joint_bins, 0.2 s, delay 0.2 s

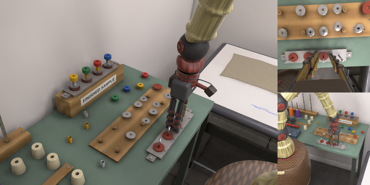R joints 39 11 40 108 0 21 -41, 368 -271 30, 0 0 -100, 3 -100 0, 45. Torso joints 250. Camera 147 349 623, 42 -68 -60, -82 -57 7

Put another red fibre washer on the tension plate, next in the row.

128 124 126 130 128 132 128 88 128
